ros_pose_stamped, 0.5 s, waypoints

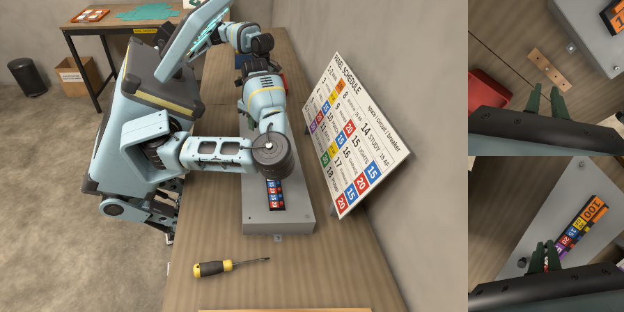R 390 -134 986, 1 1 -100, 82 58 1, 8. L 497 134 960, -1 2 -100, -94 -34 0, 20. Base. Camera 160 -884 1565, 15 72 -68, 97 -23 -2
right_pose: {position: {x: 0.3899, y: -0.1335, z: 0.9859}, orientation: {x: -0.461, y: -0.887, z: -0.008, w: 0.000}}
right_gripper: {position: 0.0077}
left_pose: {position: {x: 0.4975, y: 0.1338, z: 0.9597}, orientation: {x: -0.818, y: 0.575, z: 0.008, w: 0.003}}
left_gripper: {position: 0.0197}
base: {forward: 0.0000, left: 0.0000, turn_left: 0.000}

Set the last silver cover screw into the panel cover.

right_pose: {position: {x: 0.3419, y: -0.2846, z: 0.9852}, orientation: {x: -0.196, y: -0.981, z: -0.005, w: -0.002}}
right_gripper: {position: 0.0000}
left_pose: {position: {x: 0.5073, y: 0.1125, z: 0.9281}, orientation: {x: -0.920, y: 0.392, z: 0.003, w: 0.001}}
base: {forward: -0.0004, left: -0.0003, turn_left: 0.000}
